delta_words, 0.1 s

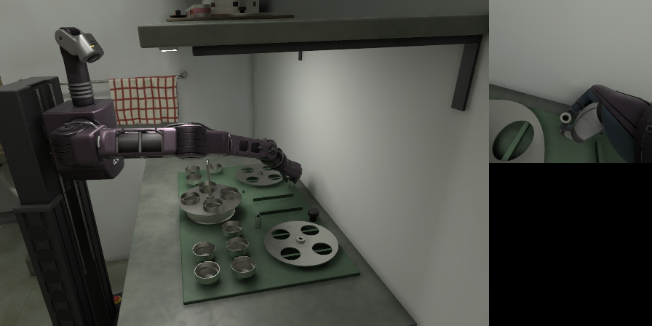R 150 530 1080, -1 89 46, 100 0 2, 6, tips 12 24 104, 14 48 105, 5 37 54, -8 33 49, -18 33 44. Base. Camera 1424, -1 39 92, 100 3 0

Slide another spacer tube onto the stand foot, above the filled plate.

R left 4 up 22 near 3 tipaway 0 close 6t502512497i502488496m500500499r500501499l500501499 B500500500
